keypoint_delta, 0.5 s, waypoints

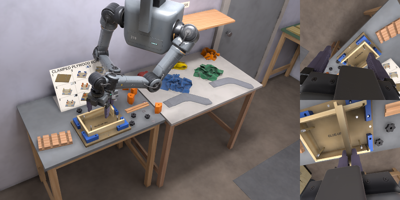R -155 1234 1393, -1 100 -1, 86 1 52, 11. L -188 1068 1144, -1 100 0, -92 0 40, 94. Base. Camera 1420, 5 64 76, 100 -8 0

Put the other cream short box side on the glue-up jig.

R557531535511501506492501496 L500500500
